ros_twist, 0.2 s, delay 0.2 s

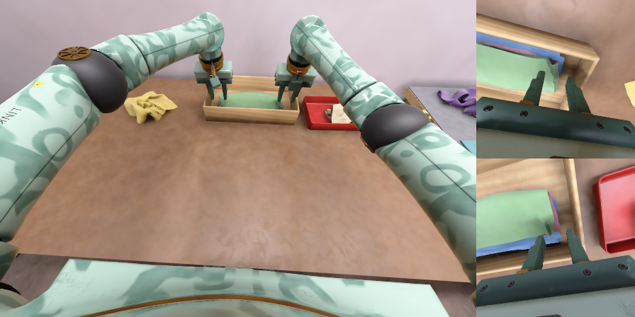R 686 -136 85, 17 1 -98, -1 -100 -1, 36. L 689 106 83, 16 -3 -99, 1 100 -3, 36. Base. Camera 169 4 481, 54 3 -84, 6 -100 0

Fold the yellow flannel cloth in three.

right_twist: {linear: {x: 0.000, y: 0.000, z: 0.000}, angular: {x: 0.00, y: 0.00, z: 0.00}}
right_gripper: {position: 0.036}
left_twist: {linear: {x: -0.001, y: 0.001, z: 0.002}, angular: {x: 0.00, y: -0.02, z: 0.00}}
left_gripper: {position: 0.036}
cmd_vel: {linear: {x: 0.000, y: 0.000}, angular: {z: 0.00}}
